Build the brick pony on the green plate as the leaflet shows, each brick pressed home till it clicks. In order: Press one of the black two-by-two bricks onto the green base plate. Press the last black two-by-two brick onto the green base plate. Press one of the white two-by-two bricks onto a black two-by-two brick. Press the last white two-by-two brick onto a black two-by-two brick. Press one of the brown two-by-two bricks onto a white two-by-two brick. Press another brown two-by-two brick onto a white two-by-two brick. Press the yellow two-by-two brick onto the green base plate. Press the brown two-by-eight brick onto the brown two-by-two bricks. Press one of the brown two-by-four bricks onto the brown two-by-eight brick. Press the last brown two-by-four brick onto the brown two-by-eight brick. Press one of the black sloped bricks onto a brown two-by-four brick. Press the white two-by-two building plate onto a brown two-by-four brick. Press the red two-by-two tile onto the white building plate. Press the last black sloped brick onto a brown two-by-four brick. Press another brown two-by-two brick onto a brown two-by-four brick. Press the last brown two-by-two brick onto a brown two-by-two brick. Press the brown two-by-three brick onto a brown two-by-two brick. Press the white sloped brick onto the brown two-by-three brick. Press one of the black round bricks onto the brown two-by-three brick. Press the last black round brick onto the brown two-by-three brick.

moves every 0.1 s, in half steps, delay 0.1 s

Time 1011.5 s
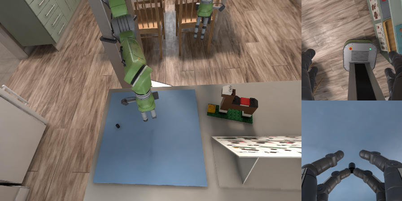C556 R477653338500600499482501598026t518479647i518521647m482510644r482490644e458598411 L554645463500600500457500410126t518574647i518426647m482426647r482574647e497600511

R551422452502508501500
R560430448500508500500
R566436448500508500500
R573442452500510500500
R580448458498512499500
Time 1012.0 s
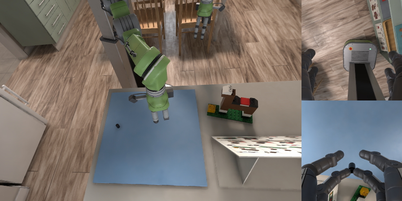C556 R493634324500600500489500599026t518479647i518521647m482510644r482490644e467588392 L554645462500600500457500410126t518574647i518426647m482426647r482574647e497600511

R586454466498512499500
R590458473499512498500
R596462483499514498500
R599468494499514498500
R599472509499514498500
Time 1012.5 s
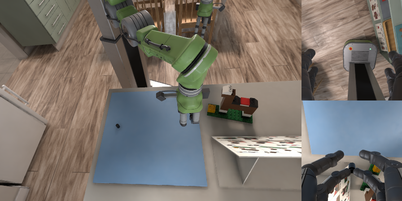C556 R518623316499600500501500600026t518479647i518521647m482510644r482490644e482580379 L554645462500600500457500410126t518574647i518426647m482426647r482574647e497600511

R598476521498514499500
R596482535498516499500
R592488550499516498500
R584492565499516498500
R572494576499516498500
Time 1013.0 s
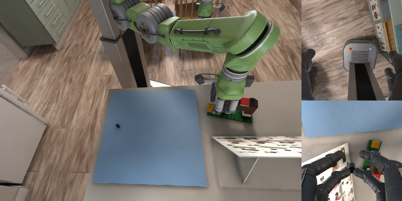C556 R544619324499600500515500599026t518479647i518521647m482510644r482490644e495578380 L554645462500600500457500410126t518574647i518426647m482426647r482574647e497600512

R556500582501514498500e520504539
R544504583501514498500e512502541 Le502502499
R528508572501512498500e504508536
R515512558500508500500e500512529
R506512537500504500500e498508516
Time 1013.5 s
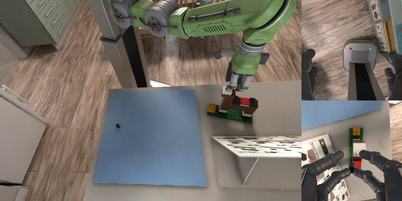C556 R556620344500600499528501596026t518479647i518521647m482510644r482490644e498580390 L554645463500600500457500410126t518574647i518426647m482426647r482574647e497600511

R502512517e498506508
R500508508502502499500e500502500
hold
R498498501500500500500
hold
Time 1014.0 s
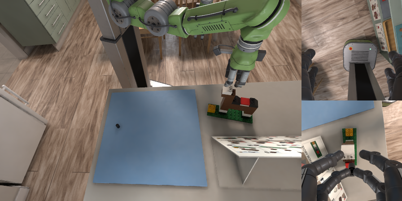C556 R557622348500600500530500595026t518479647i518521647m482510644r482490644e497581391 L554645462500600500457500410126t518574647i518426647m482426647r482574647e497600511

R498500501
R498508501
R498516501499500502500
R498520501
R499520502
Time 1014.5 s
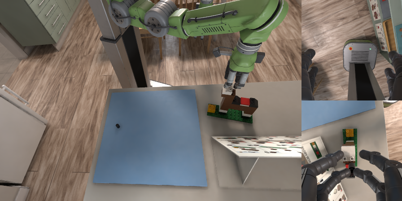C556 R557625348499600500529501596026t518479647i518521647m482510644r482490644e497582392 L554645463500600500457500410126t518574647i518426647m482426647r482574647e497600512

R498516501
R498508501
R498502501
R498500501
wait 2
R497498503
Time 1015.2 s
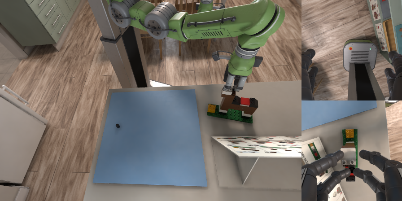C556 R557628347499600500529501596026t518479647i518521647m482510644r482490644e497584392 L554645463500600500457500410126t518574647i518426647m482426647r482574647e497600512

R497500503502500501500
R497504503
R498506501
R499508502
R498510501
R498516501499500502500
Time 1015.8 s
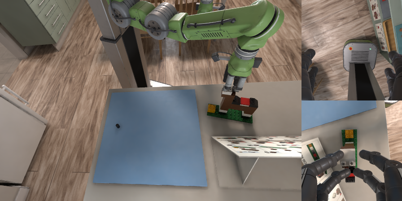C556 R557629348499600500529500596026t518479647i518521647m482510644r482490644e497585392 L554645463500600500457500410126t518574647i518426647m482426647r482574647e497600512

R498516501
R497516503501500502500
R498514501
R498506501
R498498501500500500500
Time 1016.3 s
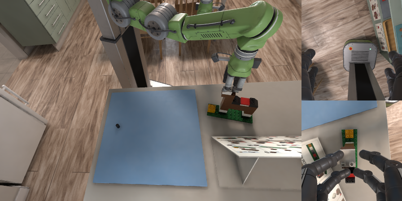C556 R557630348499600500529500596026t518479647i518521647m482510644r482490644e497585391 L554645463500600500457500410126t518574647i518426647m482426647r482574647e497600511

R498498501500500500500
hold
hold
R497498503m500508498r500492499
Rr500492498
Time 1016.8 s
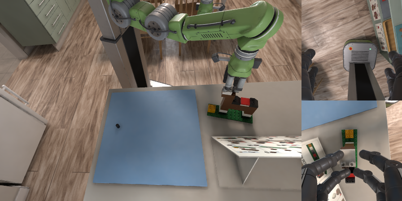C556 R557630348499600500529500596026t518479647i518521647m482510644r482490644e497585392 L554645463500600500457500410126t518574647i518426647m482426647r482574647e497600512

hold
Rm500510502r500491502
Rm500505504r500496504
Rm500501503r500499503
Rm500499502r500501502
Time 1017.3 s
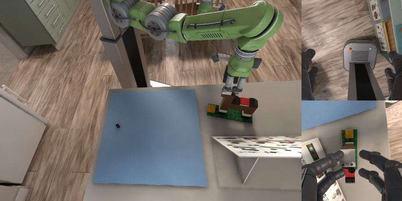C556 R557630348499600500529500596027t518479647i518521647m482522645r482479645e497585392 L554645463500600500457500410126t518574647i518426647m482426647r482574647e497600511

Rm500498501
R498498501m500499501r500501501
hold
hold
R496488499m500501500r500499500
R489478495500496500500
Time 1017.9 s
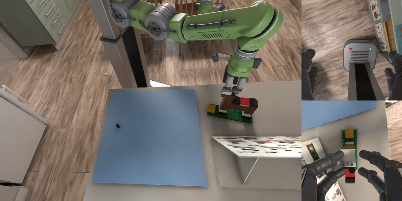C556 R557629348499600500529500596027t518479647i518521647m482520646r482480647e497584392 L554645463500600500457500410126t518574647i518426647m482426647r482574647e497600512

R470472481500488500500
R449470465500480500500
R428474451500472500500
R412482445500466500500
R401490444500464500500
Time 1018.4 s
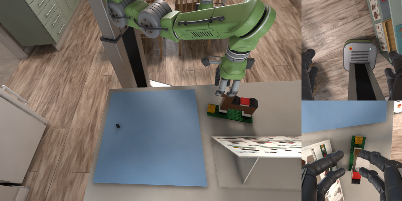C556 R542623337499600500509500600027t518479647i518521647m482521646r482479647e489580389 L554645463500600500457500410126t518574647i518426647m482426647r482574647e497600512

R398494447500462500500
R396498455499462502500
R395500459499460502500
R396502465499460502500e457504498
R396504471499460502500e458512501
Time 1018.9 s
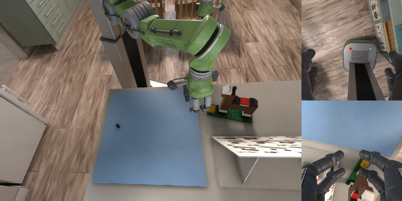C556 R515622325500600500473500596027t518479647i518521647m482521646r482479647e476579388 L554645462500600500457500410126t518574647i518426647m482426647r482574647e497600511

R394506477499462502500e460518503
R393508481499462502500
R395512488499460502500
R396512492499460502500
R395516498500460500500
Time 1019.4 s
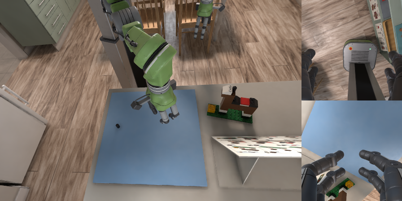C556 R487625319500600500441500581027t518479647i518521647m482521646r482479647e464582391 L554645462500600500457500410126t518574647i518426647m482426647r482574647e497601511

R398518501500462500500
R401522506499462502500
R403526513499462502500
R404532517499460502500
R405536522499460502500
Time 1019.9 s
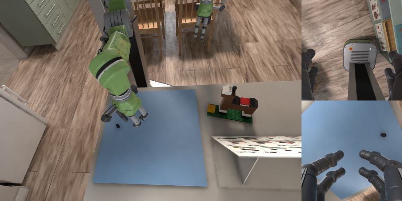C556 R460632321501600499416501554027t518479647i518521647m482521646r482479647e456585397 L554645462500600500457500410126t518574647i518426647m482426647r482574647e497601511

R406546526501462502500
R411556529501462502500
R424568529500466500500
R439576525500472500500
R458572517499480502500
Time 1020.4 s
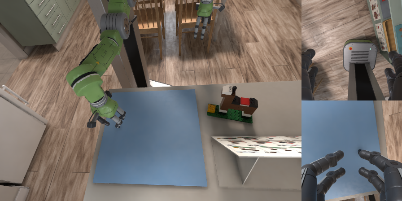C556 R438649327501600500403501524027t518479647i518521647m482521646r482479647e451591403 L554645463500600500457500410126t518574647i518426647m482426647r482574647e497601511

R476560512499490502500
R490544508
R497528503
R499512502
hold
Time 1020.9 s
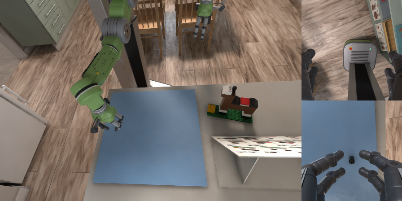C556 R435660329500600501402500520027t518479647i518521647m482521646r482479647e451596404 L554645462500600500457500410126t518574647i518426647m482426647r482574647e497601511

hold
hold
hold
R499510502498498499500
R499522502
R499530502
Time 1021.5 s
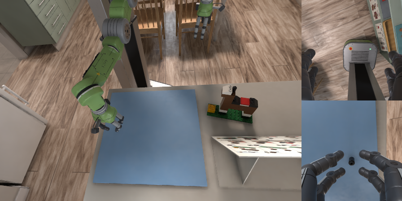C556 R435662329500600500402500519027t518479647i518521647m482521646r482479647e451597404 L554645462500600500457500410126t518574647i518426647m482426647r482574647e497601511

R499530502
R499526502
R499518502
R499508502
hold
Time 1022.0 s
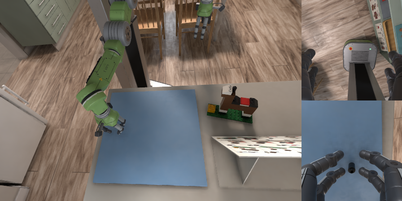C556 R435668329500600500402500519027t518479647i518521647m482521646r482479647e451599404 L554645462500600500457500410126t518574647i518426647m482426647r482574647e497601511

R499498502
hold
hold
R499500502
hold
R499500502
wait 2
Rm500491500r500509500
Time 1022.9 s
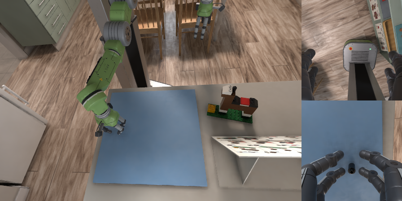C556 R435668329500600500402500519027t518479647i518521647m482521646r482479647e451599404 L554645462500600500457500410126t518574647i518426647m482426647r482574647e497601511

Rm500484495r500516495
Rm500484494r500516494
Rm500484493r500516493
Rm500484492r500516492
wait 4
R499492502
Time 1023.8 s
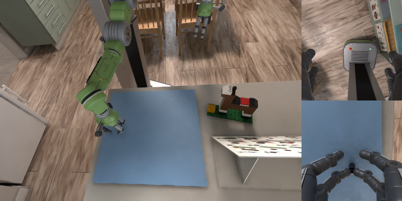C556 R435668329500600500402500519026t518479647i518521647m482510644r482490644e451599404 L554645463500600500457500410126t518574647i518426647m482426647r482574647e497601511

R501478502
R504456499500498500500
R509436496
R522418489500496500500e503488488 Le500498500
R536408483500492500500e504488478
